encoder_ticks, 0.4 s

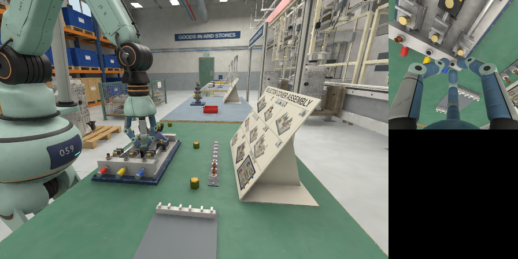R joints 7 26 119 0 29 -7, 408 -54 914, -1 -1 -100, 100 0 -1, 17, tips 0 -16 147, 14 8 146, -15 8 147. Torso joints 305. Base. Camera 646 -556 1120, -14 95 -29, 99 14 -2
2127,2348,3406,2051,2382,1969,17,0,-16,147,14,8,146,-15,8,147,305,0,0,2048

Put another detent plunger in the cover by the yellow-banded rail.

2087,2498,3119,2047,2514,2012,16,0,-16,147,14,8,146,-14,8,146,305,0,0,2048
